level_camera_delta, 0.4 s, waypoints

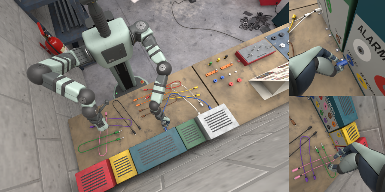R -298 772 130, -35 89 28, 44 42 -79, 12, tips 13 22 105, 13 56 105, 5 37 62, -8 34 56. L 71 1028 129, -11 72 -68, -80 -47 -37, 2, tips 12 -30 104, 13 -52 105, 6 -37 53, -8 -36 47. Base. Camera 1092, -7 93 35, 100 8 0

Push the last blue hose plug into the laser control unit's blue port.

R500500499500500500499t500500500i500500500m499500500r500499500 L505495483499500500498t505468482i507533480m500500500r500500500 B500500500
